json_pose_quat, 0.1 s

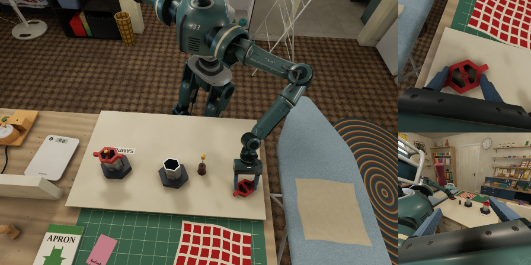R 288 -261 515, 27 96 -12, 94 -24 24, 110. L 338 649 54, 38 43 -82, 74 -67 -1, 71. Base. Camera 716 764 980, -37 -40 -84, -76 65 2
{"right": {"position": [0.288, -0.261, 0.515], "rotation": [0.334, -0.537, -0.520, -0.575], "gripper": 0.110}, "left": {"position": [0.338, 0.649, 0.054], "rotation": [0.127, -0.872, -0.386, -0.273], "gripper": 0.071}, "base": [0.000, 0.000, 0.000]}

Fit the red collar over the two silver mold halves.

{"left": {"position": [0.338, 0.649, 0.078], "gripper": 0.062}}
